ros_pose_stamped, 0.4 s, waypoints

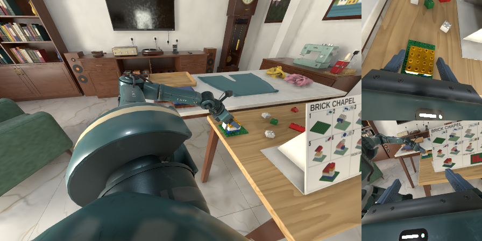R 396 -204 978, 10 98 -19, 99 -10 3, 110. L 487 444 823, 75 -12 -65, -15 -99 0, 78. Base. Head 69 37. Camera 61 81 1200, 29 74 -61, 93 -36 0
right_pose: {position: {x: 0.3958, y: -0.2042, z: 0.9783}, orientation: {x: -0.565, y: -0.525, z: -0.479, w: 0.419}}
right_gripper: {position: 0.1100}
left_pose: {position: {x: 0.4875, y: 0.4444, z: 0.8226}, orientation: {x: 0.905, y: -0.071, z: 0.419, w: 0.031}}
left_gripper: {position: 0.0776}
base: {forward: 0.0000, left: 0.0000, turn_left: 0.000}
head: {pan: 1.200, tilt: 0.650}

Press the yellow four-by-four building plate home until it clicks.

right_pose: {position: {x: 0.3958, y: -0.2042, z: 0.9782}, orientation: {x: -0.565, y: -0.525, z: -0.479, w: 0.419}}
left_pose: {position: {x: 0.4733, y: 0.4471, z: 0.8383}, orientation: {x: 0.904, y: -0.071, z: 0.420, w: 0.031}}
base: {forward: -0.0001, left: 0.0000, turn_left: 0.000}
